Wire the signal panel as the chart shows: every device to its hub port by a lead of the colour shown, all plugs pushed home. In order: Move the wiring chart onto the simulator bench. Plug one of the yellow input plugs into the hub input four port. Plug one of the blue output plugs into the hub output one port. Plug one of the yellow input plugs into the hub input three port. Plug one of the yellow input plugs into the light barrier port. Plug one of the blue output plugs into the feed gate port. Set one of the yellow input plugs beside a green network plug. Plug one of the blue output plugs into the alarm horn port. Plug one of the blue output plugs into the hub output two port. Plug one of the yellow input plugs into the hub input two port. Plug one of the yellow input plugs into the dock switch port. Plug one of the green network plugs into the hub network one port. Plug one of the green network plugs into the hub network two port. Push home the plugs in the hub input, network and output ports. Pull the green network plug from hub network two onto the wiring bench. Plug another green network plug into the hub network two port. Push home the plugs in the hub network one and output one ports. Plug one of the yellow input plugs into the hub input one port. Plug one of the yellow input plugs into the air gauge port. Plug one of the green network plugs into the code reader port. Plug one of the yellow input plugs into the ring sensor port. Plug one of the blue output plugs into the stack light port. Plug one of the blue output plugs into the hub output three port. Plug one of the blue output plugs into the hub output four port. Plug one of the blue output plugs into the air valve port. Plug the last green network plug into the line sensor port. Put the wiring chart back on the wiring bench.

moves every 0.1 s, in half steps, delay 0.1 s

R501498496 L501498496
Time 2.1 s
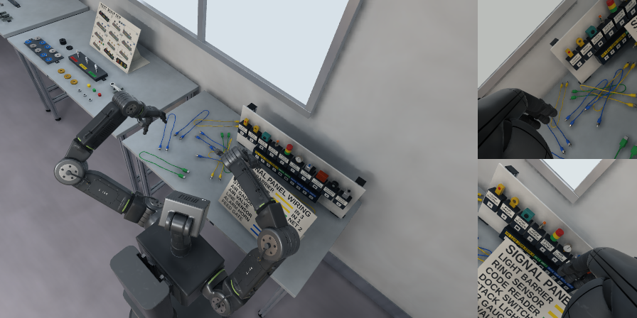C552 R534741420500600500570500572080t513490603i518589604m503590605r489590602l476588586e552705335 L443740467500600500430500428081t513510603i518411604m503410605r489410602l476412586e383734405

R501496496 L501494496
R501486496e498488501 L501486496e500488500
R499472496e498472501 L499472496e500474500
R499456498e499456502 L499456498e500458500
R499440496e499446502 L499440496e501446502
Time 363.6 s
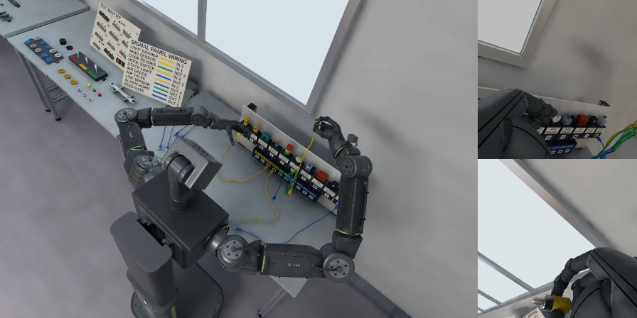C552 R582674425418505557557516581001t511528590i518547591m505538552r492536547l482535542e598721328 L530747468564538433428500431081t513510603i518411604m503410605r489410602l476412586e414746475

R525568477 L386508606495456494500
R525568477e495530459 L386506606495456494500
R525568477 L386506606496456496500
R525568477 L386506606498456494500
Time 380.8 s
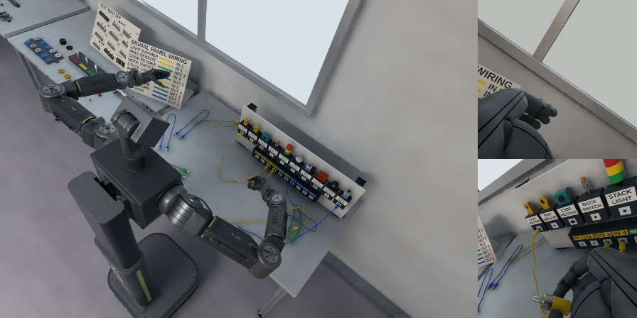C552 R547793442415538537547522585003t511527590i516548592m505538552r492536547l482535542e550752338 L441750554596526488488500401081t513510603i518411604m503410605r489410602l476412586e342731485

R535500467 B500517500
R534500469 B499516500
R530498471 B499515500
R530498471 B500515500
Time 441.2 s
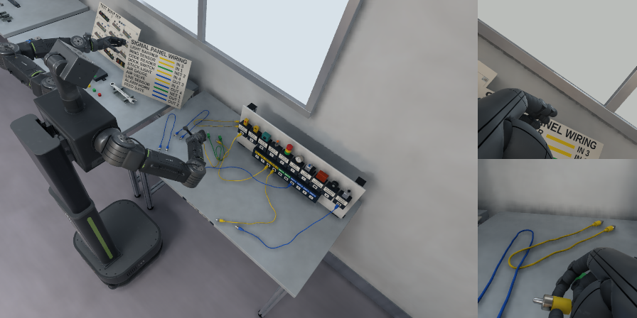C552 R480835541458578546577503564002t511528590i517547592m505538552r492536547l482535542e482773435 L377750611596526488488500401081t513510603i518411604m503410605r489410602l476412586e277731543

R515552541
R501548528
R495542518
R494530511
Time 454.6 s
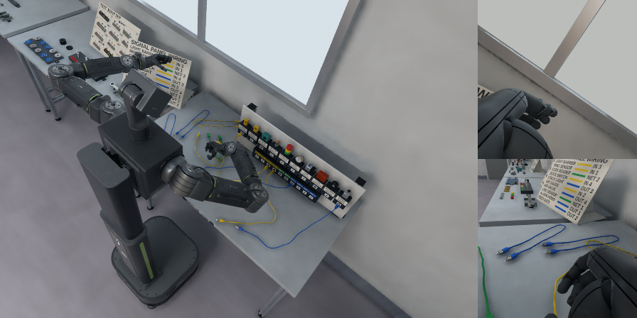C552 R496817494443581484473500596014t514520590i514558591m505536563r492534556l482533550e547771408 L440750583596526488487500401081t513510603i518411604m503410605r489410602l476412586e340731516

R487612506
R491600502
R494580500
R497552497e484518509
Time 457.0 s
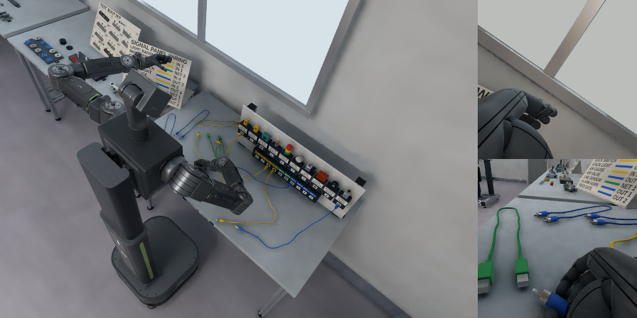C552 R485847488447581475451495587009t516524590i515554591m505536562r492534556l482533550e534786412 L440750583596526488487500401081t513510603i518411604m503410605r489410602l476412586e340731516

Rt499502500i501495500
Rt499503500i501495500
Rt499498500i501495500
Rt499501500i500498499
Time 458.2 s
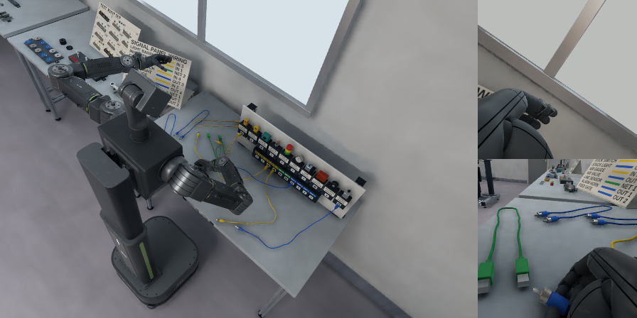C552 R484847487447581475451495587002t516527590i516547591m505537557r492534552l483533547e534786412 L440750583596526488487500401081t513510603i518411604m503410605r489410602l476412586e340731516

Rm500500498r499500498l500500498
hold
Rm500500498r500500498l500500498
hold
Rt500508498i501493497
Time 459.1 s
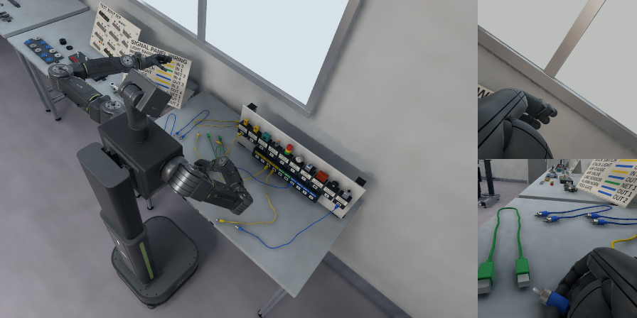C552 R484847487447581474451495587004t516526590i515549591m505537554r492533549l482533545e534786412 L440750584596526488487500401081t513510603i518411604m503410605r489410602l476412586e340731516

Rt500497500i500502500
Rt500497500i500502500
hold
Rt499504501i500496501m500500508r500500506l500500505
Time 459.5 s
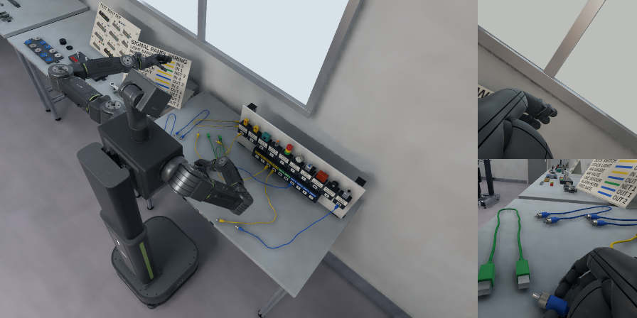C552 R484847487447581475451495587008t516522590i515551591m505537555r492533550l482533545e534786412 L440750583596526488487500401081t513510603i518411604m503410605r489410602l476412586e340731516

Ri500496501
Ri500496500
Rt500501499
Rt500505497i501494496m500500499r499501499l500500499
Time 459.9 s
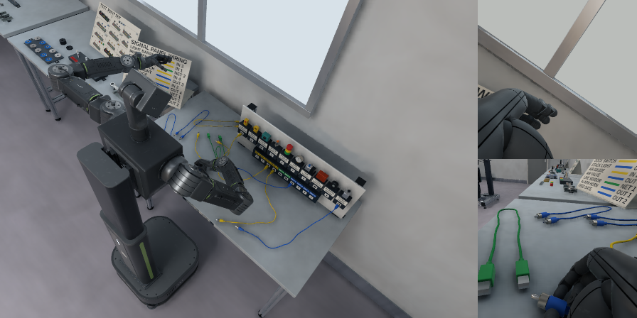C552 R484847487447581475451495587004t515525591i515548592m505536562r492533555l482533549e534786412 L440750583596526488487500401081t513510603i518411604m503410605r489410602l476412586e340731516

Rt501509496i502490495m500500497r500500497l500500498
Rt501511496i502489494
Rt501510496m500500497r500500498l501500498
Rt501511495m500500497r500500498l501501498
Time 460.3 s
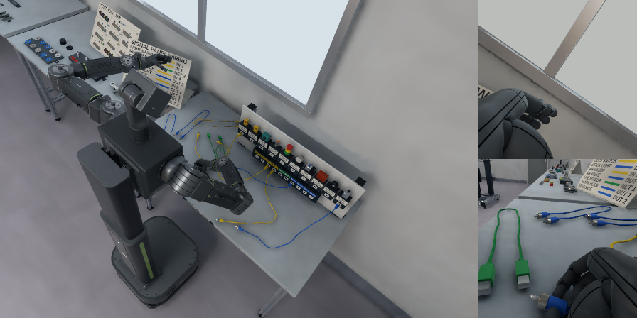C552 R484847487447581475451495587003t514526590i518547592m505536560r492533553l482533548e534786412 L440750584596526488487500401081t513510603i518411604m503410605r489410602l476412586e340731516

Ri499490494r500500498
Rm500500497r500500498l500500498
hold
Ri500489494m500500497r500500498l500500498
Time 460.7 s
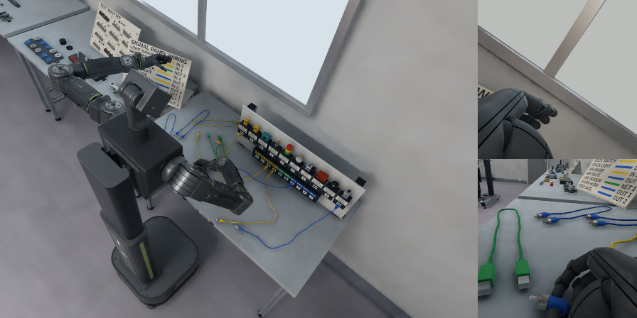C552 R484847487447581475451495587002t514526590i517547592m505536556r492533550l482534545e534786412 L440750583596526488487500401081t513510603i518411604m503410605r489410602l476412586e340731516

hold
hold
Rt502511495m500501499r500501499l500501499e493506498
Re477524489
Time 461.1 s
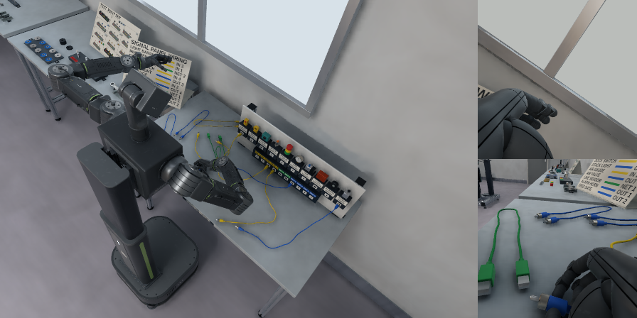C552 R484847487447581475451495587002t514526590i517547592m505536554r492533549l482534544e534786412 L440750584596526488487500401081t513510603i518411604m503410605r489410602l476412586e340731516

R499498499e457542479
Re440556475
Rm500501499r499501499e429560478
Re422558481
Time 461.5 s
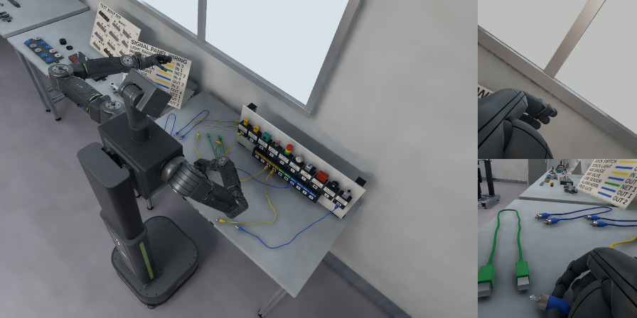C552 R484846488447581475451495587003t514526590i517546592m505537553r492534548l482535543e530791410 L440750583596526488487500401081t513510603i518411604m503410605r489410602l476412586e340731516

R502498496e419554487
R506486495e440538490
R510468493
R531442486
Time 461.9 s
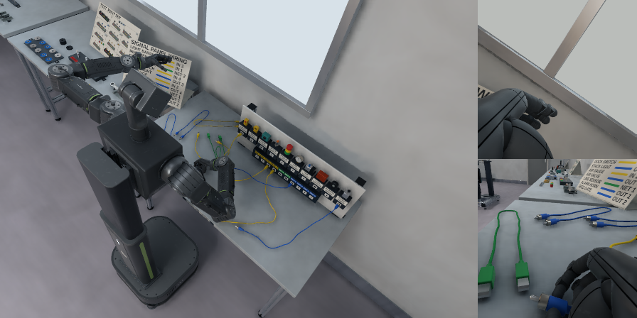C552 R484845487446581475451495587003t514526590i517546592m505538552r491535547l482535543e518799407 L440750584596526488487500401081t513510603i518411604m503410605r489410602l476412586e340731516

R554418476
R566408460499512499500
R568410444497526497500
R565420431495538497500
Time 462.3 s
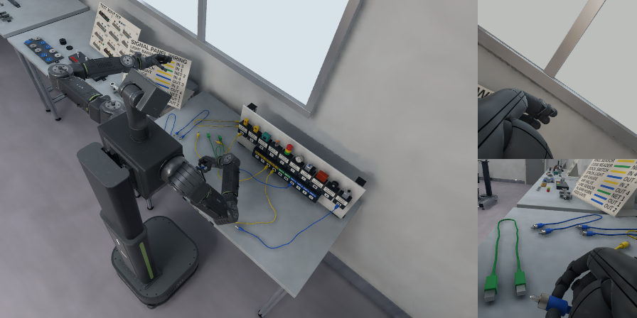C552 R492834484447581476453495588003t514526590i517546592m505538552r491535547l482535543e521798403 L440751584596526488487500401081t513510603i518411604m503410605r489410602l476412586e340731516

R562430423495546497500
R564442419493550498500
R568454417492552500500
R574466418492552500500
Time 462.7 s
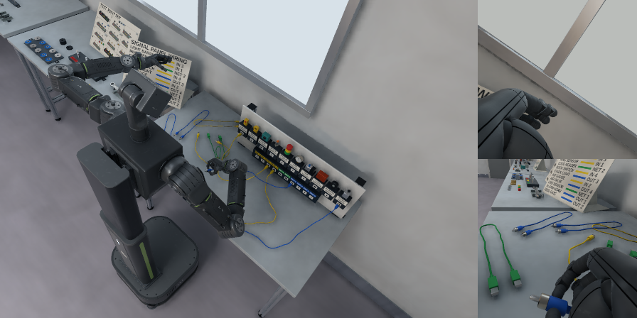C552 R502824473444582487476499597003t514526590i517546592m505538552r491535547l482535543e526793386 L440750583596526488487500401081t513510603i518411604m503410605r489410602l476412586e340731516

R580476418492550500500
R584482417492550500500
R587484417492550500500
R587486417493552501500
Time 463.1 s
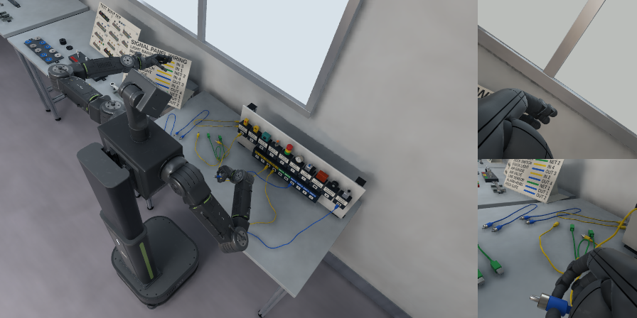C552 R514820462442582499503503600003t514526590i517547592m505538552r491535547l482535543e528784368 L440750583596526488487500401081t513510603i518411604m503410605r489410602l476412586e340731516

R585486418493552501500
R585488418493552501500e491416414
R585488418492550500500e486420424
R587488420492550500500e477432432
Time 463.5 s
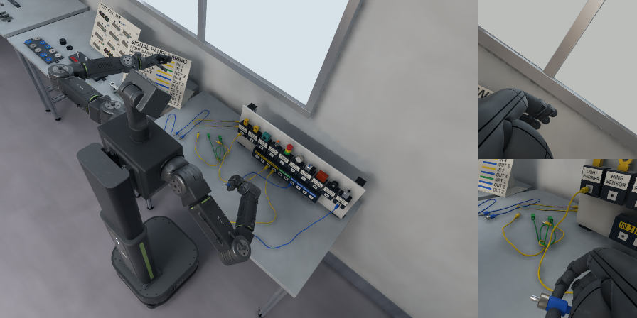C552 R527818450443582512530507595003t514526590i517547592m505538552r491535547l482535543e527771353 L440750583596526488487500401081t513510603i518411604m503410605r489410602l476412586e341731516

R587488420491552502500
R587488420491552502500
R587488417491552502500
R585488416491552502500
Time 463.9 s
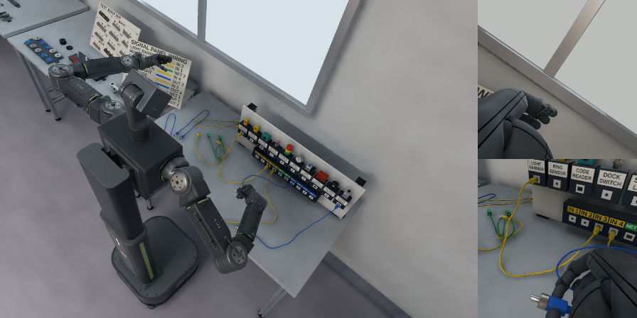C552 R540816438447582523554511584003t514526590i517547592m505538552r491535547l482535543e523763343 L440750583596526488487500401081t513510603i518411604m503410605r489410602l476412586e341731516

R585488416493552504500
R585488416493552504500
R585488416494554505500e444522483
R585490416494554505500e452524489
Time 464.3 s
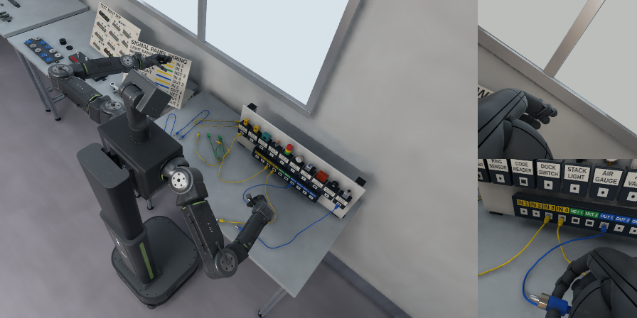C552 R553814426453582534574515566003t514526590i517547592m505538552r491535547l482535543e515762337 L440750583596526488487500401081t513510603i518411604m503410605r489410602l476412586e341731516

R585490416494554505500
R585490418493554507500
R585490418495554507500
R585490418495552507500
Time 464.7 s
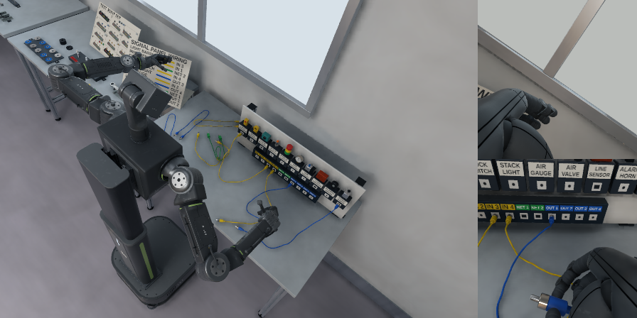C552 R567812415461581543588519543003t514526590i517547592m505538552r491535547l482535543e508765335 L440750583596526488487500401081t513510603i518411604m503410605r489410602l476412586e341731516

R584490420495552507500e494510503
R585490427495554507500e501522513
R586490440497554508500
R587492462497554508500
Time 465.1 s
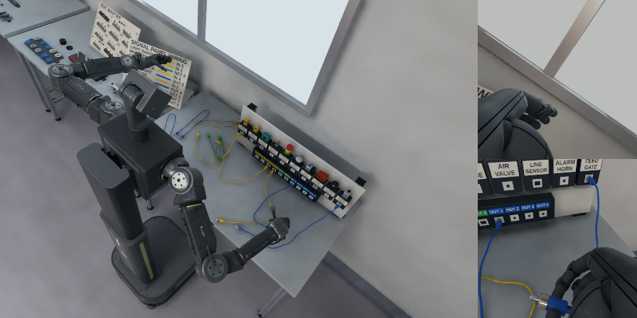C552 R580810403471581551596524517003t514526590i517547592m505538552r491535547l482535543e507766335 L440750583596526488487500401081t513510603i518411604m503410605r489410602l476412586e341731516

R590492484498554507500
R590494511498554507500
R593494532498554507500
R594494548500554508500
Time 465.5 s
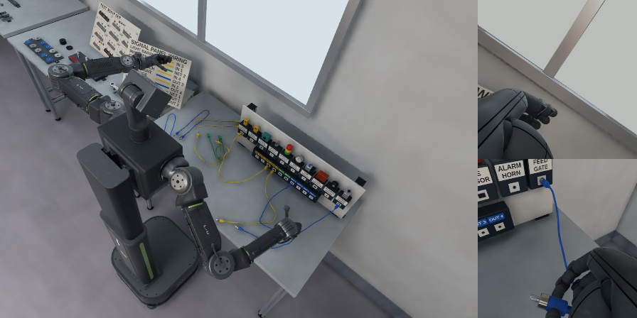C552 R594809401482580557595528490003t514526590i517547592m505538552r491535547l482535543e513766339 L440750583596526488487500401081t513510603i518411604m503410605r489410602l476412586e341731516

R593494556501554507500
R594494561501554507500e596462559
R594494561500554506500e594466569
R596492556500554506500
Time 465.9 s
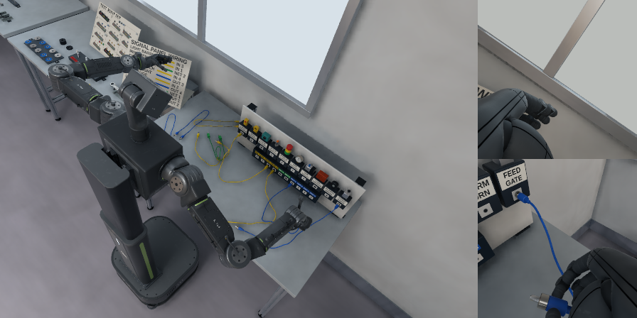C552 R608809411494580560588533466003t514526590i517547592m505538552r491535547l482535543e527763346 L440750583596526488487500401081t513510603i518411604m503410605r489410602l476412586e341731516

R596492554501554504500
R595492555503554506500
R590496562504552504500
R579502564503540503500
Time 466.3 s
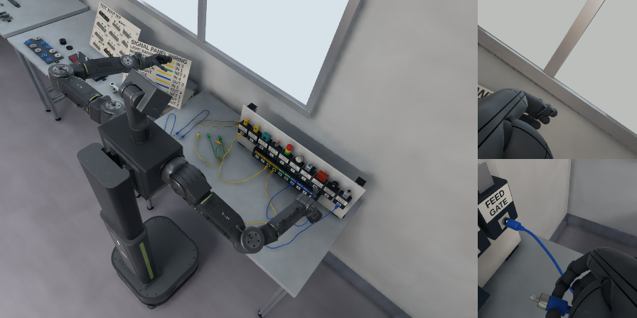C552 R623808418508579561574536443003t514526590i517547592m505538552r491535547l482535543e539763359 L440750583596526488487500401081t513510603i518411604m503410605r489410602l476412586e341731516

R564508563
R552516558
R544520555
R536520546
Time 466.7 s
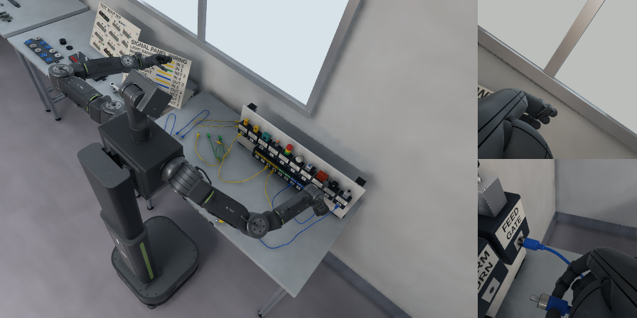C552 R634810427515579560565538434003t514526590i517547592m505538552r491535547l482535543e545768377 L440750583596526488487500401081t513510603i518411604m503410605r489410602l476412586e340731516

R526518538
R517512528
hold
hold
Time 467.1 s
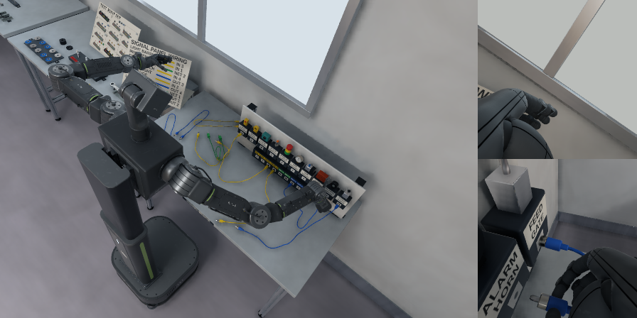C552 R639812432515579560565538434003t514526590i517547592m505538552r491535547l482535543e548768388 L440750583596526488487500401081t513510603i518411604m503410605r489410602l476412586e340731516

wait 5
R497498500
hold
hold
hold
